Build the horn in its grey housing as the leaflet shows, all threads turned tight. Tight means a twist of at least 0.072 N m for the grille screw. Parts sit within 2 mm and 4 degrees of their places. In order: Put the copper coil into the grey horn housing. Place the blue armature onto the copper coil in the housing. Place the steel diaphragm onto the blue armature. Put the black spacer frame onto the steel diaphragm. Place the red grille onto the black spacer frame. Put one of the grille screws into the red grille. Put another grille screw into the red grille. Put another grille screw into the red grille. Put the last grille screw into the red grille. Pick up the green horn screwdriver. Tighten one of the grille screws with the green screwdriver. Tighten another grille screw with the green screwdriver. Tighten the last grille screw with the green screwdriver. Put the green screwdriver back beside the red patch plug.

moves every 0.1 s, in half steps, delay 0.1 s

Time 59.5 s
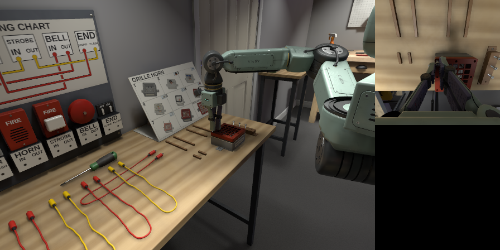C526 R523590435501600501566498575008e612533423

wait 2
R501488502
R501478502
R502472499
R500474500
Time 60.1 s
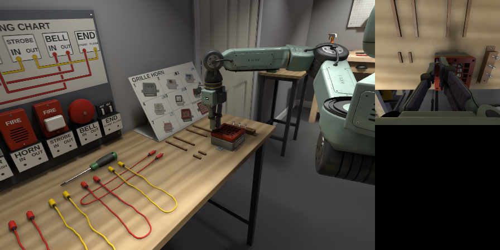C526 R524587435501600501566498575008e612531423

R500484500
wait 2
R500500500
hold
R500502500
R500506500501500502500
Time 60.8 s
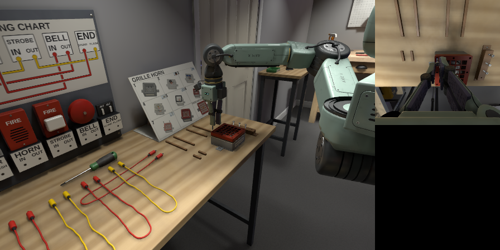C526 R524584435501600501566498575008e612530422

R500508500
R500510500
R499512498
R499514498
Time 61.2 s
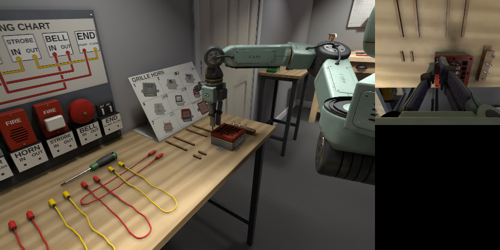C526 R524586435501600501566499575008e613531423

R500512500
R501512502
R500512500
R500512500
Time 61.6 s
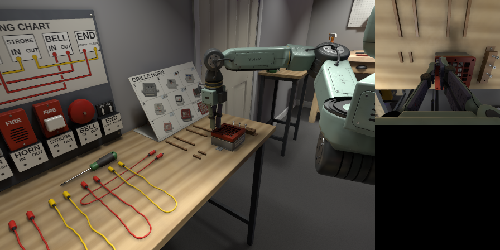C526 R524588435501600501566499575008e613533423

R500510500
R500510500
R500512500
R500512500
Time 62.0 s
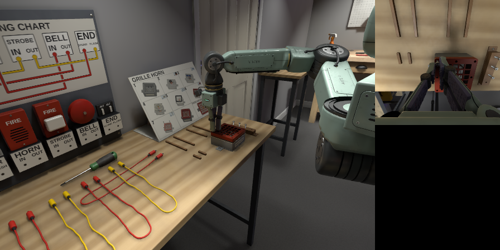C526 R524591435501600501566499575008e613533423

R500510500
hold
hold
hold
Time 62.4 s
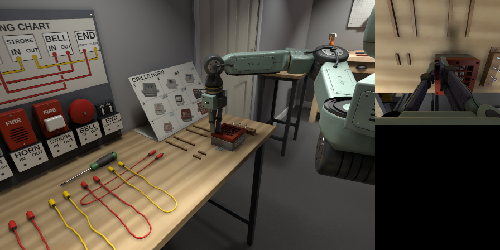C526 R524592435501600501566499575008e613534423

R497500499500548500500e495508504
R495500498500598500500e493502503
R493500499500624500500e493500503
R493500499502626499500e491498504
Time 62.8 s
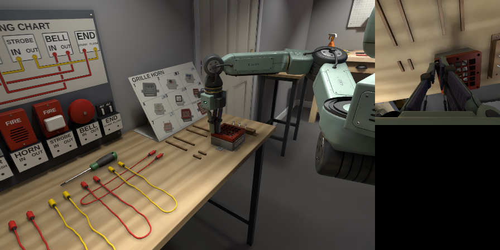C526 R523592435501600500595499530008e612534424

R494502500502624499500e492494501
R494502502500624500500e493502503
R495500504500626500500e494496500
R496500506500624500500e495508504
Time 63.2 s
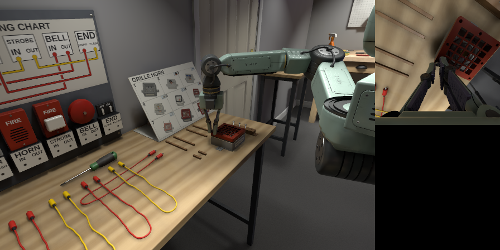C526 R522593435502600500589498455008e610534424

R496500506500626500500e497498499
R498500505500620500500
R500498504500578500500
R501500502500530500500
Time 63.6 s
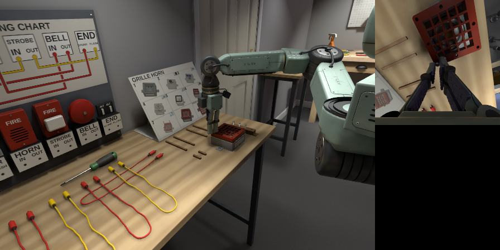C526 R521593436501600499527498404008e610532423

hold
hold
hold
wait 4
R502500499500500500510
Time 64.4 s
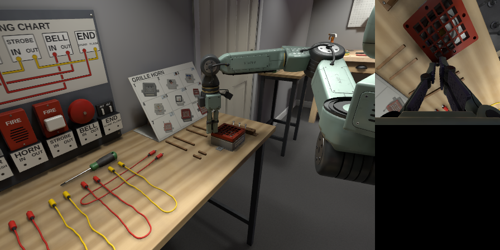C526 R521593436501600498521498402008e610532423

R502500499500500500509
hold
R497500499
hold
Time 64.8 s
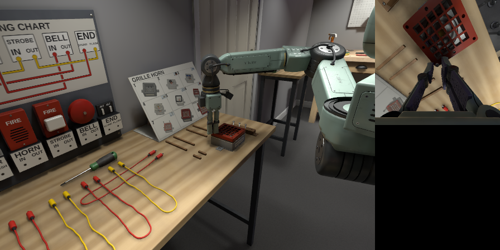C526 R521593436501600499521498402017e610532423

hold
R500500500
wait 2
R500484500500490500500
R505470502500472500500
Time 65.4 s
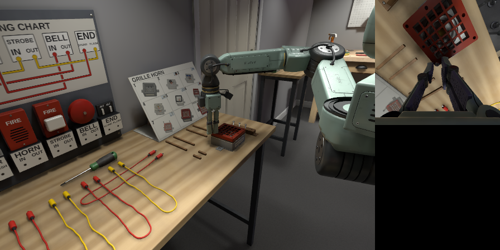C526 R521593436501600498522498402017e610531423

R530470516500438500500e526518500
R559486530501406502500e549542500
R578496538501386502500
R583500540501378502500
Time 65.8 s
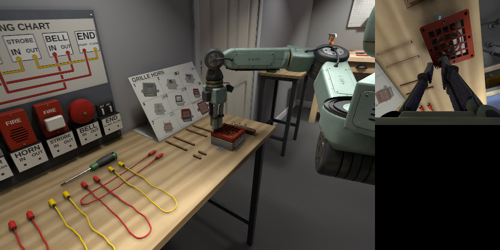C526 R529588440500600499565499424017e618538423

R585500541500376500500
R584502542500378500500
R584502542502378499500
R584502542502378499500
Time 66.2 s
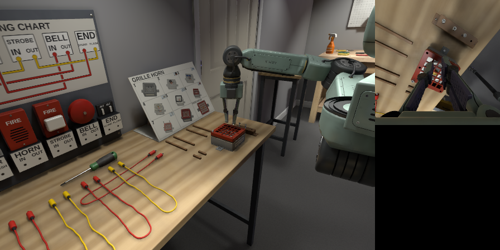C526 R546588448500600499600500500017e631547419

R578508538502380499500e551496465
R569516533500390500500e543478463
R546524523500430500500e531474470
R522532511500472500500e515482483
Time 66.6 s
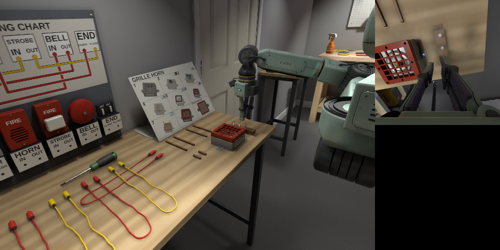C526 R561590455500600500570500571017e639546413

R506524504e508482488
Re502490495
R500500500
hold
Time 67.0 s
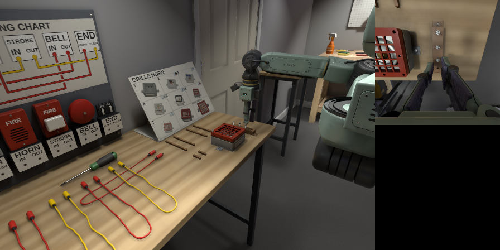C526 R563594456500600500566500575017e640544411

hold
hold
R500508500
R498516501
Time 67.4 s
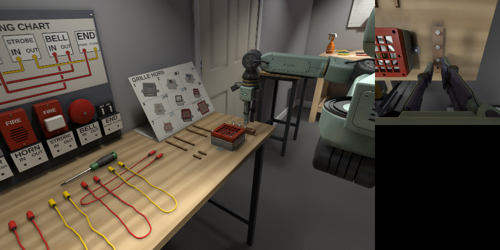C526 R563594456500600500566500575017e640544411

R498520501
R501518502
R501516502
R500514500
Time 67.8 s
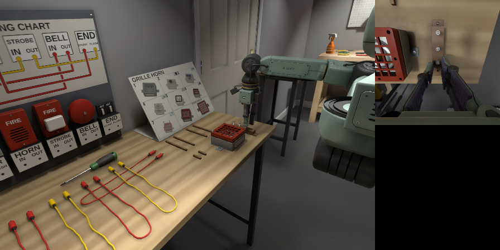C526 R563598456500600500566500575017e641546412

hold
hold
hold
R500500500500498500483
hold
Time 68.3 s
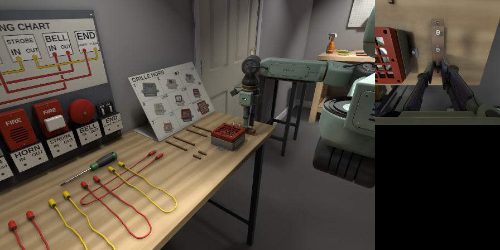C526 R562599456500600500566500575017e641546412

hold
hold
hold
hold
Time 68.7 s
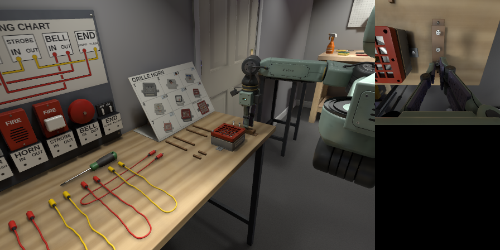C526 R562599456500600500566500576008e641546412

hold
hold
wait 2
R500488500
R500472500
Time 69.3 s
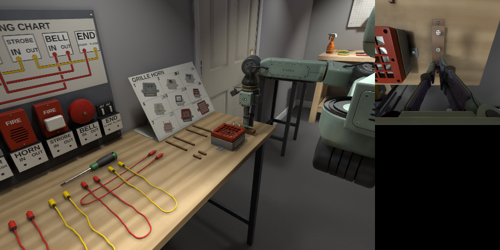C526 R562598456500600500566500576008e641546412

R500452500
R497438499
R484430498
R465432493
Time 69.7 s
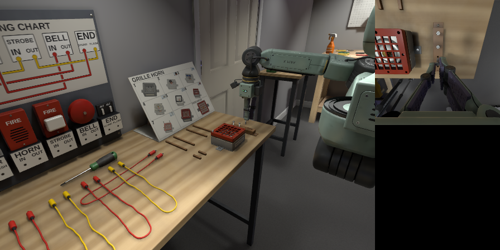C526 R561587456500600500566500575008e639540411

R436458487
R416486484
R410502484
R421506484
